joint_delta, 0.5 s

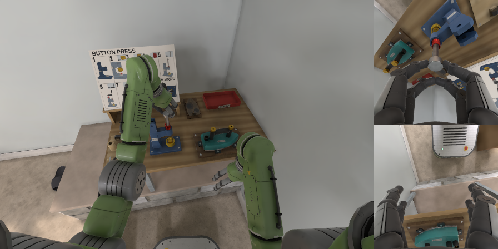R joints 0 -59 87 90 105 165 15, 335 -197 98, 0 0 -100, 0 100 0, 126, tips 18 -74 147, 18 74 147, -18 74 147, -18 -74 147. L joints -11 9 74 49 131 145 15, 604 66 247, 32 -20 -93, 53 85 0, 22, tips 19 18 145, 18 -20 146, -18 -5 141, -18 5 140. Torso joints 677. Base. Camera 111 -3 713, 66 -2 -75, -3 -100 0

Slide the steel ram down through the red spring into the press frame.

R500500500501500500500500 L500460430571554424550485t500468483i500546471m500527481r500473482
